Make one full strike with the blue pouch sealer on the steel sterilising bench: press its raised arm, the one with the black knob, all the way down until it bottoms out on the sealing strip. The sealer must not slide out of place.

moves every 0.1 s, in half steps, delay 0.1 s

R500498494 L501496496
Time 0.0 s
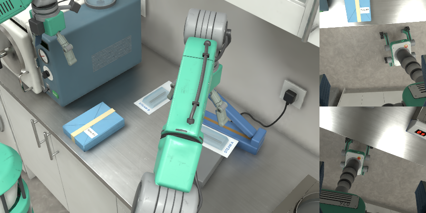C545 R521669415500600500580500440116e502654342 L429676474500600500580500440116e366647422

B505500500
B517500500
B529500500
L507502507 B533500501
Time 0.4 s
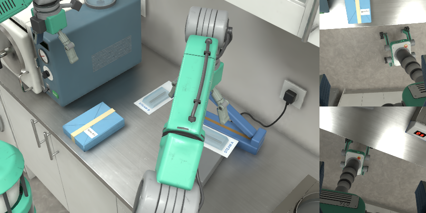C545 R524668419500600500580500440116e506654347 L432675478500600500580500440116e370647427

B525500501
hold
L488490480
hold
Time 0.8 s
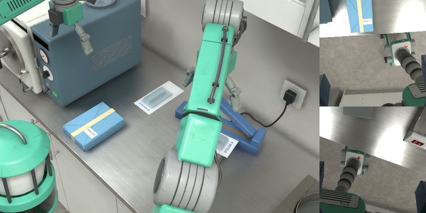C545 R530670427500600499580500440116e509654353 L438677485499600499580500440116e374647432

R499496493
hold
hold
hold
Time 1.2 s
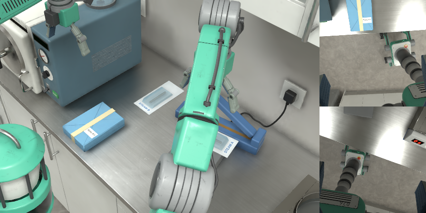C545 R529669426500600500580500440116e509654352 L437676484500600500580500440116e374647432

hold
hold
hold
L526510505504502496460
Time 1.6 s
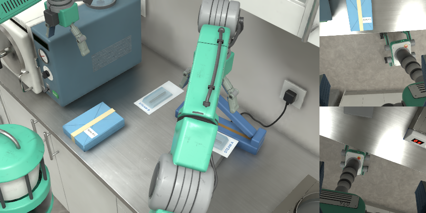C545 R529669425500600500580500440116e509654352 L436676484500600500580500440116e374647432

L548522511510504490460
L574534516515504487460
L589542523520506483500
L598548526521506481460
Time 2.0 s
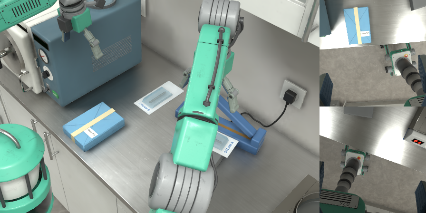C545 R529669425500600500580500440116e509654352 L451683488509599509578499438089e379648433

L599548527521506479460
L601548526522508477460
L599548525522508477460
L598546526521506479467
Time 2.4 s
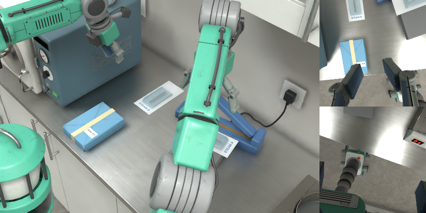C545 R529669425500600500580500440116e509654352 L472694494524594523575497433018e388651435

L598546526521506479500e550524521
L599548527522506480500e551528522
L598548526521506479500e555530518
L598548526522508477500
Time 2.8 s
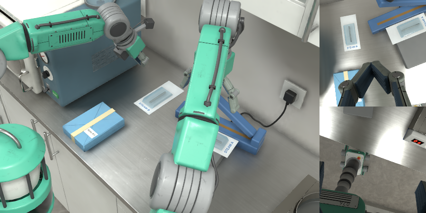C545 R529669425500600500580500440116e509654352 L490704500536587534572497430000e395654438

L596546527524508479500
L598546526522506480500
L598546526521506479500
L596548527521508479500
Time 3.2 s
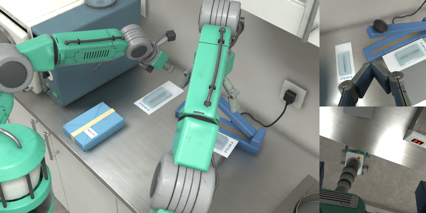C545 R529669425500600500580500440116e509654352 L514716507552573545567498426000e412664441

L594546527521508479500
L584540523520506480500
L571532519517504483500
L551522514514504489500
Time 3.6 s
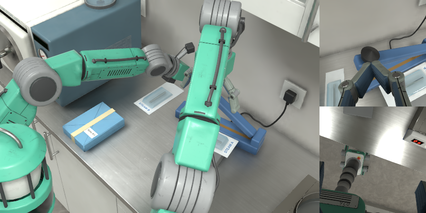C545 R529669425500600500580500440116e509654352 L531724512562561550564499423000e423674442

L533514507511502491500
L514504503
hold
hold
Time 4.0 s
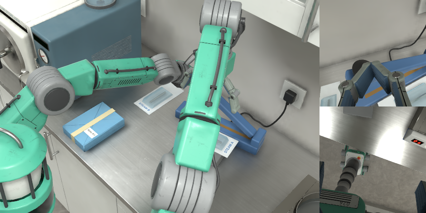C545 R529669425500600500580500440116e509654352 L538727514565555553563500422000e430681442

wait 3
L496496499
L493494499
hold
hold
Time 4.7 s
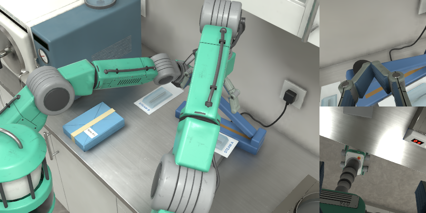C545 R529669425500600500580500440116e509654352 L537727514565555553563500422000e430681442

hold
L509500508
L519504521
L519514530
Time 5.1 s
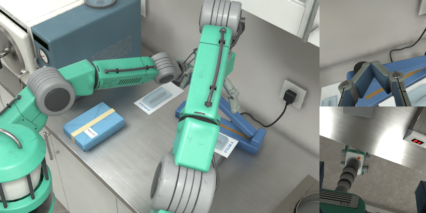C545 R529669425500600500580500440116e509654352 L539727515565555553563501422000e430682443

L509522531
L492532526
L476538519500500500500
L468546516
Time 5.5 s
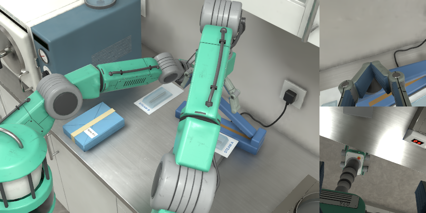C545 R529669425500600500580500440116e509654352 L539735522565555553563500422000e432692448

L468554516499500501500
L469560514497500503500
L472564514
L475564512499500501500
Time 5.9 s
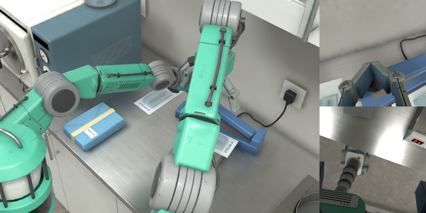C545 R529669425500600500580500440116e509654352 L534746526564556552563500422000e430692451

L477564509497500503500
L483556506
L487548504499500501500
L490538502
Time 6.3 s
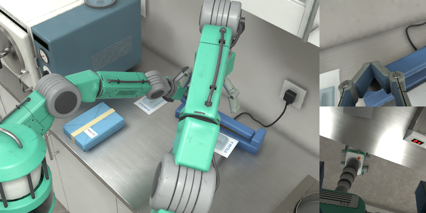C545 R529669425500600500580500440116e509654352 L530761528563558551563500422000e431698454

L492528500499500501500
L496522499
L497518497
L497516497
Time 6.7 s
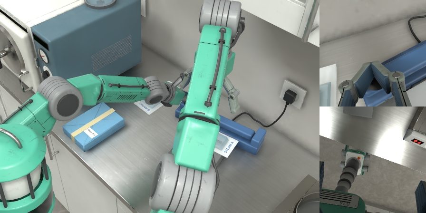C545 R529669425500600500580500440116e509654352 L529765529563558551563500422000e431700455

L497520497
hold
hold
L496496496
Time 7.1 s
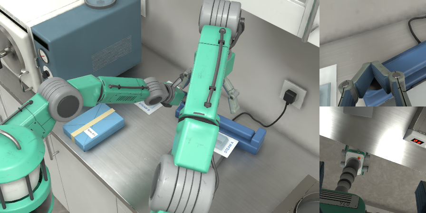C545 R529668425500600500580500440116e509654352 L529765529564557551563500422000e432700454

L493472493497500503540
L484434485500500500540
L467408473500500500540
L452410458500500500540
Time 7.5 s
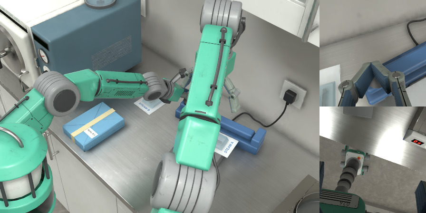C545 R529669426500600500580500440116e509654352 L527757527563558551563500422000e429694453

L440426450500500500540
L434442444500500500540
L433452443499502501540
L442466451499502501540
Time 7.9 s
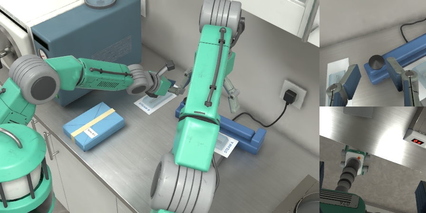C545 R529669425500600500580500440116e509654352 L514743517563558551563500422041e421673443

L454478464499500501540
L474490480499500501540
L493496493500500500528
hold
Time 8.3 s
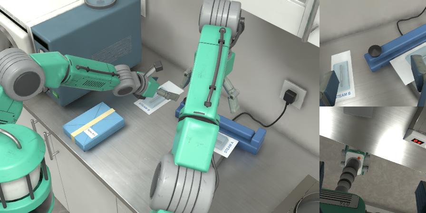C545 R529669425500600500580500440116e509654352 L506739510563559551562500422110e415664437

hold
hold
hold
L500496497
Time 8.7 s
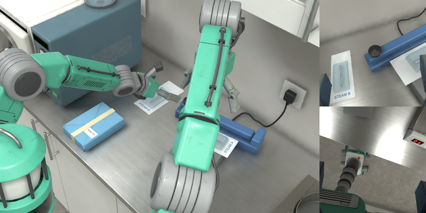C545 R529669425500600500580500440116e509654352 L507739511563559551563500422114e415664436

L501496496
hold
hold
hold
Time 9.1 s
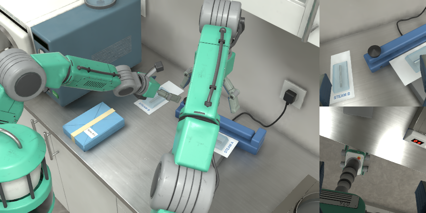C545 R529669425500600500580500440116e509654352 L507739510563559551563500422114e416664436

hold
L499496499
hold
hold
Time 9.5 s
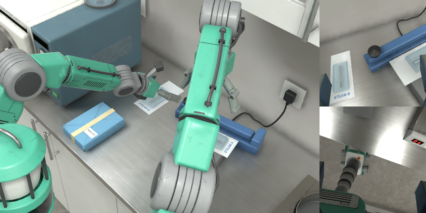C545 R529669425500600500580500440116e509654352 L507739510563559551563500422114e416664436

hold
hold
hold
hold
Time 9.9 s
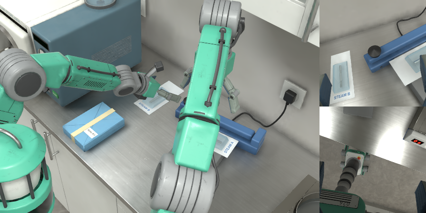C545 R529669425500600500580500440116e509654352 L507739510563559551563500422114e416664436

done
